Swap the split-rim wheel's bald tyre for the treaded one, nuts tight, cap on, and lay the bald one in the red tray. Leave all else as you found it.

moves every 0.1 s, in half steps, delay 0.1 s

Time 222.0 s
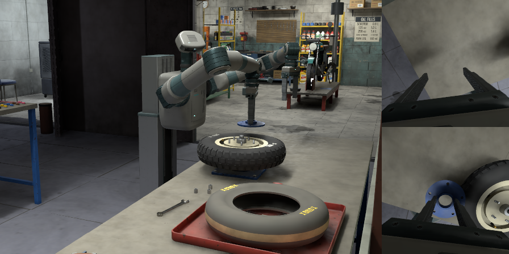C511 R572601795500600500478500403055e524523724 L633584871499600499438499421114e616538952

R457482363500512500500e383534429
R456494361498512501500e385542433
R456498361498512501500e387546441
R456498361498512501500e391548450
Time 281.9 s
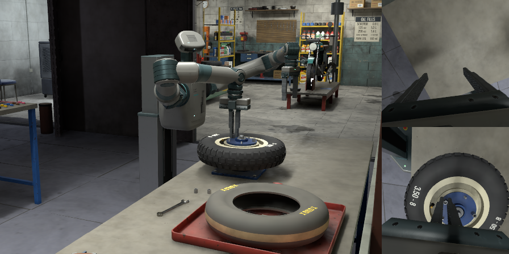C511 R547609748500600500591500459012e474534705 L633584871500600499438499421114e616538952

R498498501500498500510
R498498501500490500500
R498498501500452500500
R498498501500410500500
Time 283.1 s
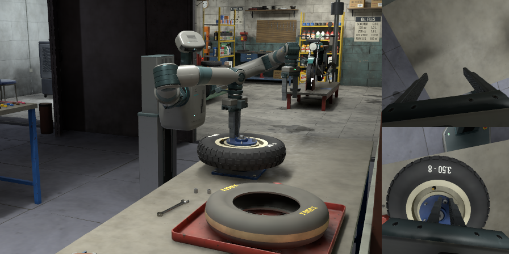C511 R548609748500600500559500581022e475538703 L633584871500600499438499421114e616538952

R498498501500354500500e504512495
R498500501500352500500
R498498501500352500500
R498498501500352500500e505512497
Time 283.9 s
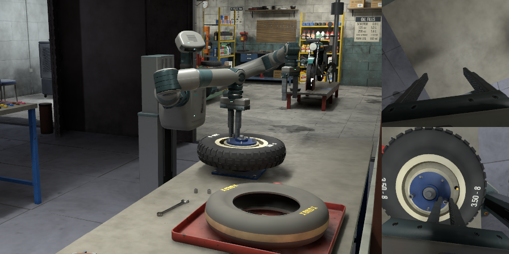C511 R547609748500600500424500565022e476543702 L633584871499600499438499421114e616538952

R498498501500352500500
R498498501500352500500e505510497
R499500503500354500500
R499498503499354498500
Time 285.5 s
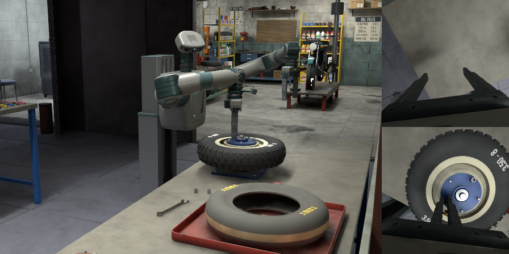C511 R547609748500600500500500400012e477548701 L633584871500600499438499421114e616538952

R499498503500634500500
R499498503500636500500e501488502
R499498503500636500500
R499498503500636500500
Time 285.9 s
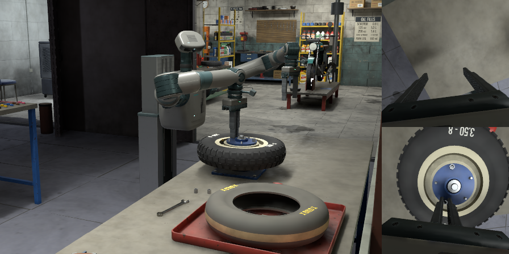C511 R547609747500600500429500429012e476546701 L633584870500600499438499421114e616538952

R499498503500638500500e502488504
R499498503500638500500
R499498503500638500500
R499498503500636500500e502486504
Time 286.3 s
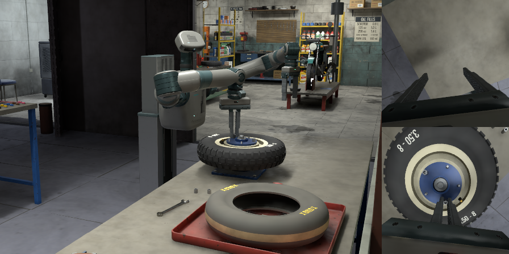C511 R547609747500600500400500496012e476544701 L633584871500600499438499421114e616538952

R499498503500636500500
R500498504500636500500
R500498504500638500500e502484504
R502498504499638498500
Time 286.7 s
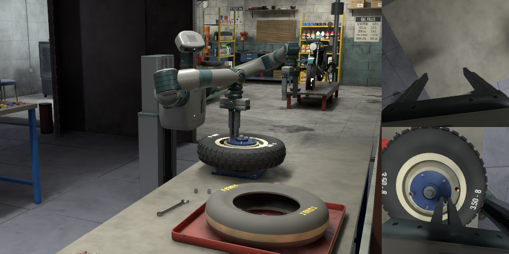C511 R547609747500600500424500565012e476543702 L633584871500600499438499421114e616538952

R501498502499638498500
R501498502499638498500e500486504
R501498502499638498500
R501498502499634498500
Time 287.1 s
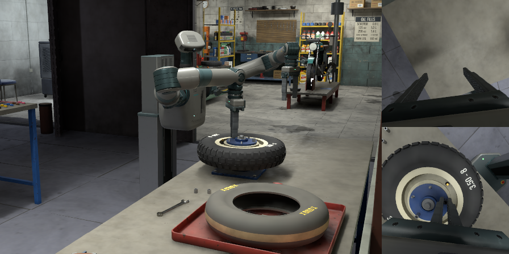C511 R547609748500600500489500599012e475541702 L633584871500600499438499421114e616538952

R501498502499620498500e502486504
R501498502499604498500
R501498502499584498500
R501498502499568498500
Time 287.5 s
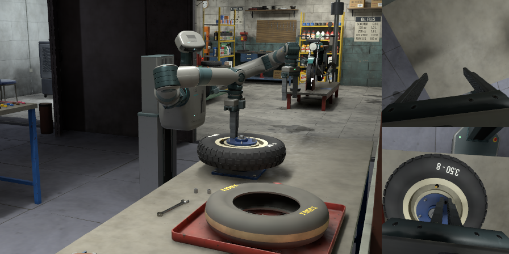C511 R547610748500600500548500588012e475539703 L633584871500600499438499421114e616538952

R501498502500546500500
hold
hold
hold
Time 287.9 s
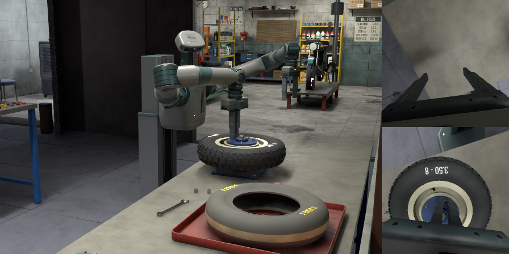C511 R547610748500600500575500566012e475538703 L633584871500600499438499421114e617538952

R501498502499504498500
hold
hold
hold
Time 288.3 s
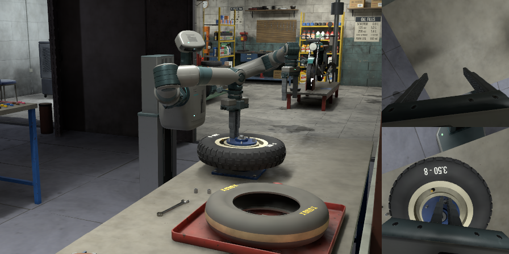C511 R547610748500600500577500564012e475538703 L633584871500600499438499421114e617538952

R501498502500514500500
R501498502500526500500e501492502
R501498502500526500500
hold
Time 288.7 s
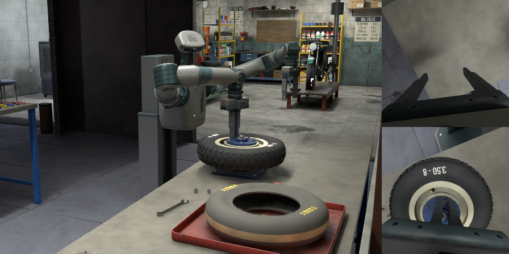C511 R547610748500600500580500560013e475538703 L633584871500600499438499421114e616538952

R499498503
hold
hold
hold
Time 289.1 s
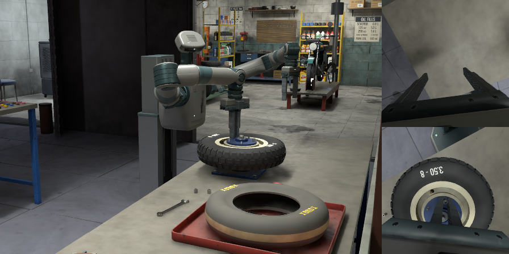C511 R547610747500600500584500554013e475537704 L633584871500600499438499421114e616538952

R499498503499500498510
hold
hold
hold
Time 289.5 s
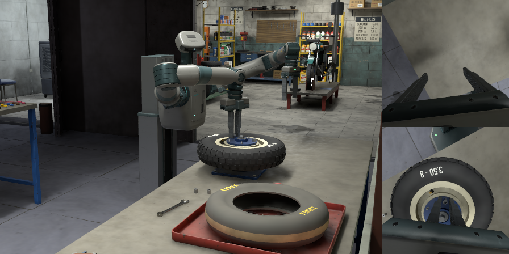C511 R547610748500600499584500554023e475537703 L633584871500600499438499421114e616538952

R498490501
R498474501
R495458491500496500500
R489448474500488500500
R479454450500476500500
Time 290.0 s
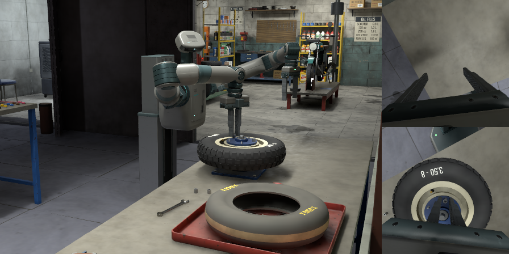C511 R547608748500600499584500554023e474536704 L633584871500600499438499421114e616538952

R471468425500464500500
R464484406500454500500e435542491
R460494395500450500500e433550491
R459498393500448500500e436548494
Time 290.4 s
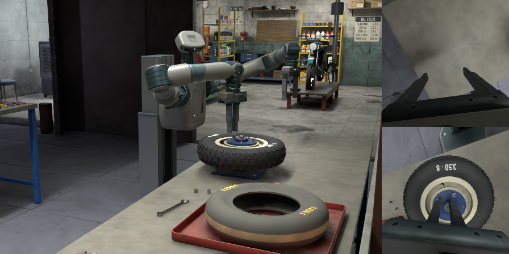C511 R544601737501600500574500567023e466540703 L633584871499600499438499421114e616538952

R459498393498448501500
R459498393498446501503
R458498391498446501500
R458500391498446501500
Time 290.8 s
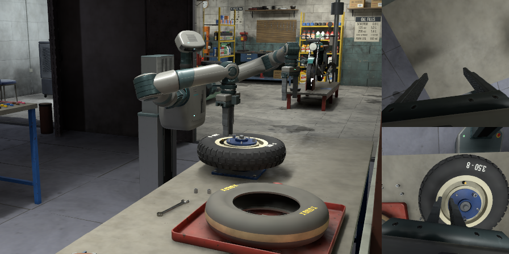C511 R538601720501600500552499585024e455548702 L633584871500600499438499421114e616538952

R458498391498446501500
R459498393498446501500
R459498393498446501500
R459498393498446501500
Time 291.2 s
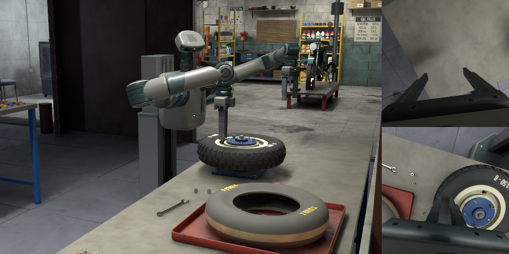C511 R531601703500600501525499597026e449555702 L633584871500600499438499421114e617538952

R461498392497446499500
R459502393497446499500
R459508393497448499500
R462522398498448501500
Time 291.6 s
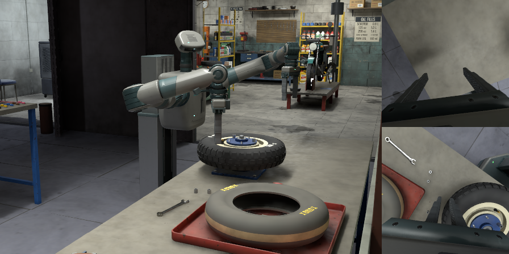C511 R525601685500600501496499600026e445559702 L633584871500600499438499421114e617538952

R465540404498446501500
R469560417498446501500
R475580434497446499500
R483594453497446499500
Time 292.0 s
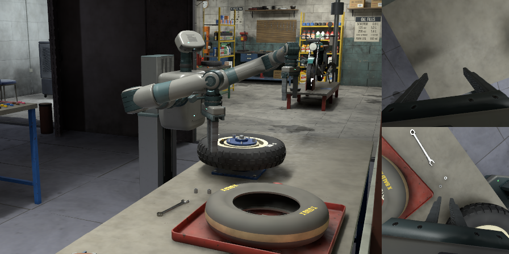C511 R519606670500600501468499595026e444561702 L633584870500600499438499421114e616538952

R488604472497446499500
R493604486497446499500
R495600496497448499500
R497586499497452499500
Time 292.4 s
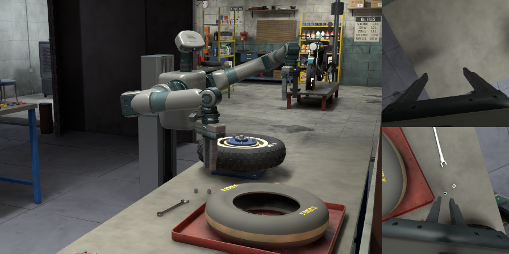C511 R517622663500600501441500581026e442565703 L633584870500600499438499421114e616538952

R499566503499460498500
R499544503500470500500
hold
hold
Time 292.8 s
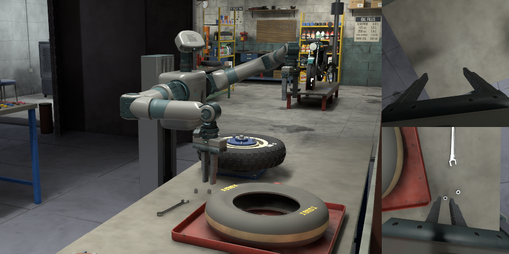C511 R517635663500600500424500565026e441567703 L633584870500600499438499421114e616538952

hold
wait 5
R502496504
hold
hold
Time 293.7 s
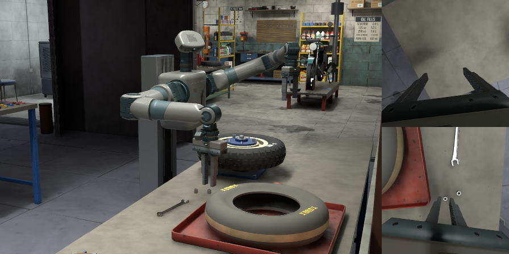C511 R517636663500600500422500562026e442567703 L633584870500600499438499421114e617538952

R499496503
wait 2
R496514502
R496532502
R496542502
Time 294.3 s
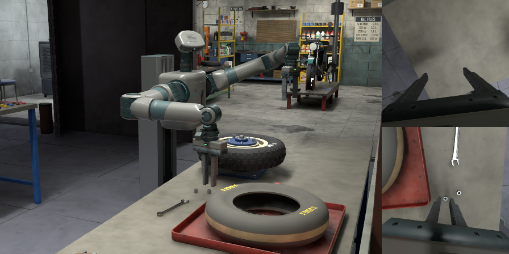C511 R517637663500600500422500562026e442567703 L633584871500600499438499421114e616538952

R498538501
R498526501
hold
hold
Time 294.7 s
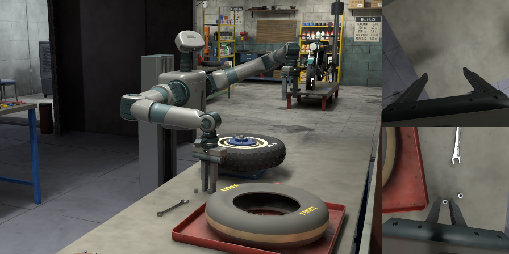C511 R517643663500600500422500562026e442568703 L633584870500600499438499421114e616538952

hold
hold
R499498503499500498474
hold
hold
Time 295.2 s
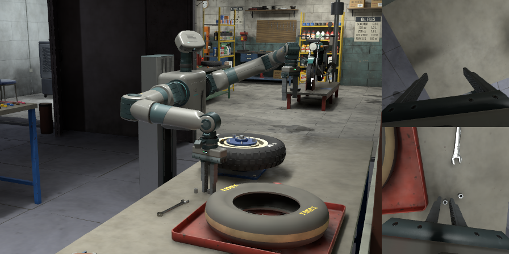C511 R517644663500600500422500562024e442568703 L633584870500600499438499421114e617538952

hold
hold
hold
R499478503500492500500
R499458503500484500500
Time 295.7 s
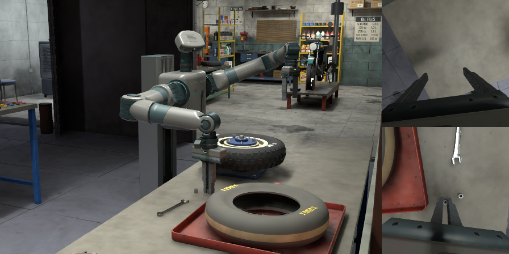C511 R517644663501600500422501562012e441568703 L633584870500600499438499421114e617538952

R499430503498470501500
R499408503498460501500
R499392503498454501500
R499382503501452502500
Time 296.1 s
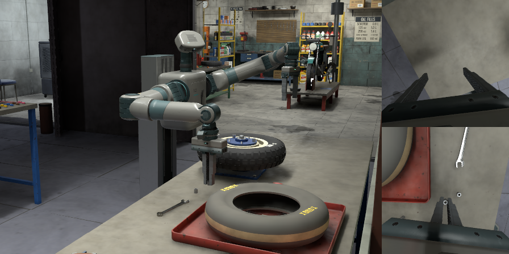C511 R517633663501600499413501549012e441567703 L633584870500600499438499421114e617538952

R501378506501450502500e518470495 Le501502497
R505378513501450502500e521466496
R514384529500450500500e525460496
R524392548500448500500e527462495
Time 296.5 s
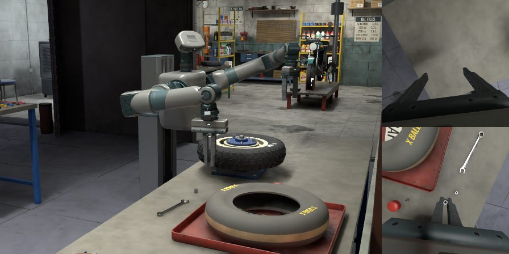C511 R517615664501600500403501524012e442564703 L633584870500600499438499421114e617538952

R537414569500450500500
R548436586498450501500
R555460595500450500500
R559478602501450502500
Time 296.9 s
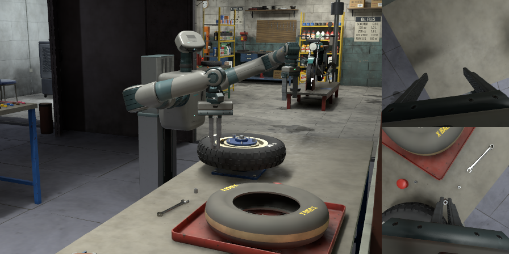C511 R522603672501600499400501500012e446559702 L633584871500600499438499421114e616538952

R561490606503450501500
R562496608502450499500
R562498608502450499500e541468497
R562498608502450499500
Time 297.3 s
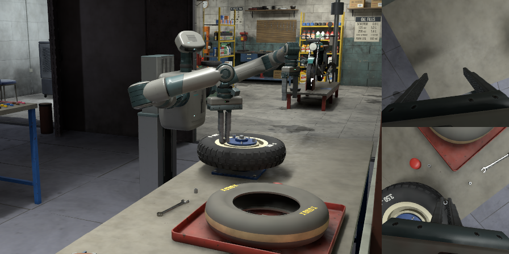C511 R533600690500600499405500469012e451555701 L633584870500600499438499421114e616538952

R562498608500450500500
R562498608500450500500
R561498606500450500500
R558498601502450499500
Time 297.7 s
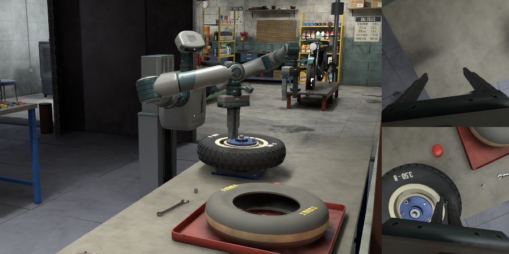C511 R543600707500600499417499445012e459550701 L633584871500600499438499421114e616538951

R549504587502450499500
R541512571502450499500e551476503
R526524547502458499500e532488502
R514528529502466499500e522500500
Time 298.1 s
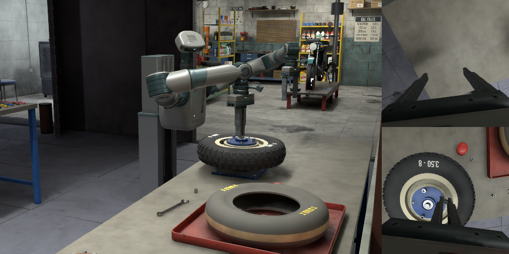C511 R551602720500600499435500424012e468546701 L633584871500600499438499421114e616538952

R505522513500478500500e513506498
R501512506e508506498
R499504503e504500500
hold
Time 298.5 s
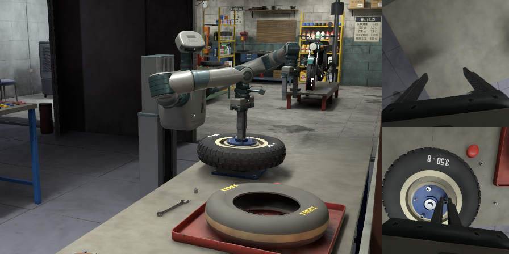C511 R553605722500600500445500417012e471546701 L633584871500600499438499421114e616538952

hold
hold
R500498500
R502500499502500499500
R502506499
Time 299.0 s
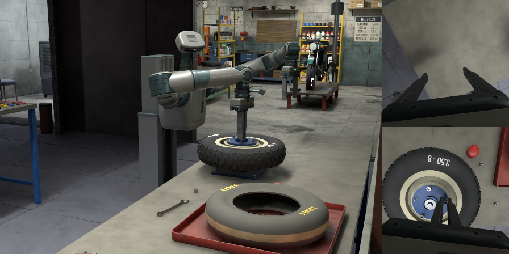C511 R553605722500600500445500417012e471546701 L633584871500600499438499421114e616538952

R500512500
R498514501
R499514503
R499510503
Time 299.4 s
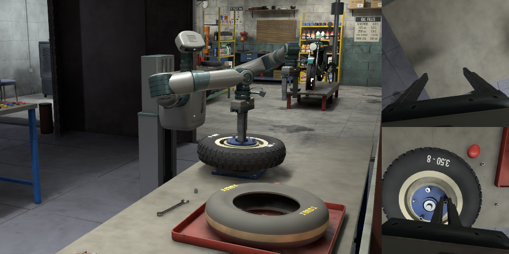C511 R553607722500600500445500416012e471547701 L633584871500600499438499421114e616538952

R499506503500508500500
R498502501500546500500
R498498501500590500500
R498498501500624500500e503494501
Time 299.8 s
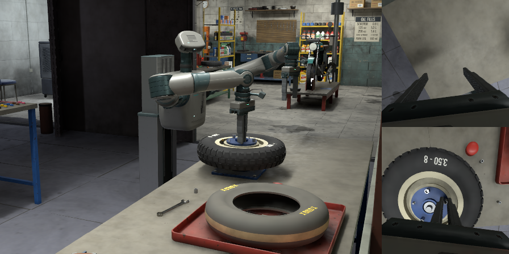C511 R553608722500600500436500424012e471547701 L633584871500600499438499421114e616538952

R498498501500640500500
R498498501500646500500e499484503
R499498503500648500500
R499498503500648500500
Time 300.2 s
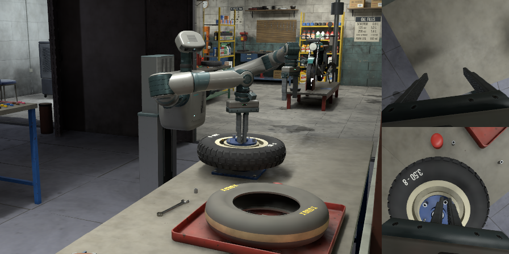C511 R553608722500600500401500488012e470546701 L633584871500600499438499421114e616538952

R499498503500648500500
R499498503500648500500e501490502
R499498503500648500500
R499498503500650500500
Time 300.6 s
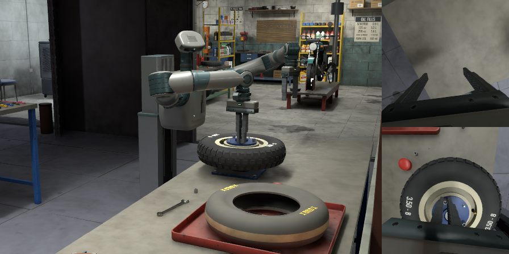C511 R553609722500600500422500563012e470545701 L633584871500600499438499421114e616538952

R499498503500650500500e502486504
R499498503500650500500
R499498503500648500500
R499498503500648500500e502486504
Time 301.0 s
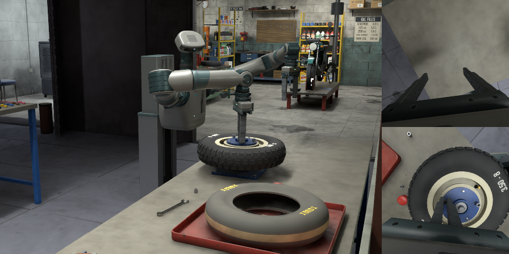C511 R553609722500600500483500598012e470543702 L633584871500600499438499421114e616538952

R499498503500648500500
R499498503500650500500
R499498503502650499500e502488504
R501498502502650499500
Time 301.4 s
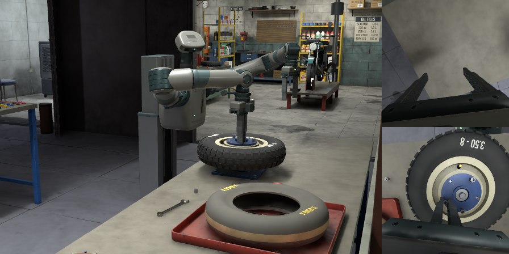C511 R553609722500600500567500574012e470542702 L633584871500600499438499421114e616538952

R501498502502648499500
R501498502500648500500e505484504
R501498502500648500500
R501498502500650500500
